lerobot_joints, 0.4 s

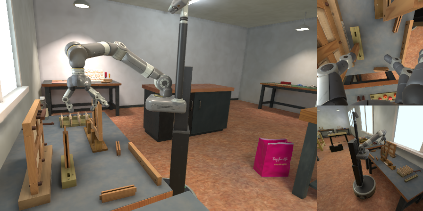R joints -16 55 68 76 -78 99 -154, 441 502 322, -5 -2 -100, -91 -42 5, 78, tips 0 -52 176, 30 125 157, 0 49 178, -30 124 157. Torso joints 872. Base. Camera -32 1397 567, 8 -97 -22, -99 -9 5
{"j1.pos": -15.8, "j2.pos": 55.2, "j3.pos": 67.8, "j4.pos": 75.8, "j5.pos": -78.2, "j6.pos": 98.9, "j7.pos": -154.4, "grip.pos": 51, "thumb_x.pos": 0.0, "thumb_y.pos": -51.5, "thumb_z.pos": 176.1, "index_x.pos": 30.3, "index_y.pos": 124.6, "index_z.pos": 156.7, "middle_x.pos": 0.0, "middle_y.pos": 49.3, "middle_z.pos": 178.2, "ring_x.pos": -30.3, "ring_y.pos": 124.5, "ring_z.pos": 157.2, "t1.pos": 872.5, "forward.pos": 0.0, "left.pos": 0.0, "turn_left.pos": 0.0}

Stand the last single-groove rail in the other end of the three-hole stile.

{"j1.pos": -29.2, "j2.pos": 63.1, "j3.pos": 61.4, "j4.pos": 56.1, "j5.pos": -82.6, "j6.pos": 103.9, "j7.pos": -168.8, "grip.pos": 51, "thumb_x.pos": 0.0, "thumb_y.pos": -51.4, "thumb_z.pos": 176.0, "index_x.pos": 30.3, "index_y.pos": 124.1, "index_z.pos": 157.2, "middle_x.pos": 0.0, "middle_y.pos": 49.6, "middle_z.pos": 178.3, "ring_x.pos": -30.3, "ring_y.pos": 124.7, "ring_z.pos": 157.3, "t1.pos": 872.5, "forward.pos": 0.0, "left.pos": 0.0, "turn_left.pos": 0.0}
